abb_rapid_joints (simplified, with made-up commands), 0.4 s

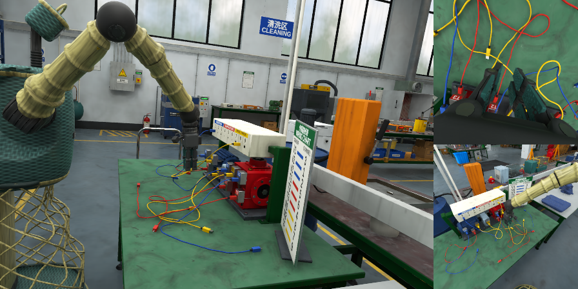R joints 141 33 25 114 -60 -47 43, 699 -241 181, 10 2 -100, -6 100 1, 24. Torso joints 580. Base. Camera 390 -1522 533, 31 93 -18, 95 -29 10
MoveAbsJ [141.2,32.9,24.9,113.8,-60.1,-47.0,43.3], v10, fine, tool0;
g_MoveTo 24.2;
Set_torso [579.5];
Set_base [0.0,0.0,0.0];

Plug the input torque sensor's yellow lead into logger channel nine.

MoveAbsJ [140.1,38.3,16.8,117.4,-69.3,-41.1,43.1], v300, fine, tool0;
